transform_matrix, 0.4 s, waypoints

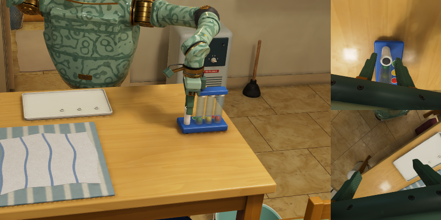R 380 -158 304, 0 0 -100, 0 100 0, 110. L 582 470 85, 1 0 -100, -98 -19 -1, 38. Base. Camera 2200 564 938, -88 -9 -47, -14 99 7
right matrix: -1.000 0.000 -0.002 0.380 0.000 1.000 0.000 -0.158 0.002 0.000 -1.000 0.304; gripper: 0.110
left matrix: 0.191 -0.982 0.010 0.582 -0.982 -0.191 -0.004 0.470 0.006 -0.009 -1.000 0.085; gripper: 0.038
base: 0.000 0.000 0.000

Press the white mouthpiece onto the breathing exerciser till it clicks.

right matrix: -1.000 0.000 -0.001 0.380 0.000 1.000 0.000 -0.158 0.001 0.000 -1.000 0.304
left matrix: 0.191 -0.981 0.011 0.564 -0.982 -0.191 -0.003 0.462 0.005 -0.010 -1.000 0.159
